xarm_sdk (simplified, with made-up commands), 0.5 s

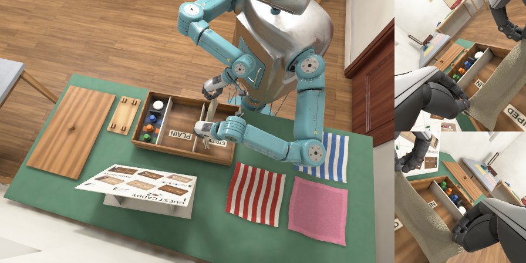R 379 73 222, 2 -1 -100, 86 -51 2, 0, tips 15 44 122, 21 56 124, 5 56 124. L 499 212 222, 1 -2 -100, -64 77 -2, 0, tips 20 -45 122, 21 -60 126, 5 -52 122. Base. Camera 648 497 1063, -14 -35 -93, -88 48 -4
right.set_servo_cartesian([379.0, 72.6, 222.1, 178.6, 0.0, 59.6])
right.set_gripper_position(0)
right.move_thumb(15.0, 44.5, 122.1)
right.move_index(21.0, 56.4, 124.5)
right.move_middle(4.6, 56.0, 123.9)
left.set_servo_cartesian([498.5, 212.4, 221.7, -178.7, -0.5, -140.1])
left.set_gripper_position(0)
left.move_thumb(19.6, -45.5, 122.3)
left.move_index(20.8, -59.6, 125.6)
left.move_middle(4.8, -51.9, 122.3)
base.move(0.0, 0.0, 0.0)

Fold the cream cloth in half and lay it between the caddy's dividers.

right.set_servo_cartesian([378.8, 73.2, 222.2, 178.5, 0.1, 59.6])
right.set_gripper_position(4)
right.move_thumb(18.8, 66.2, 110.9)
right.move_index(20.0, 40.2, 117.2)
right.move_middle(5.0, 49.6, 120.6)
left.set_servo_cartesian([498.2, 213.1, 221.5, -178.5, -0.4, -140.1])
left.move_thumb(18.5, -68.0, 110.4)
left.move_index(19.8, -39.6, 117.1)
left.move_middle(4.9, -48.9, 120.7)
base.move(3.0, -0.7, -1.8)
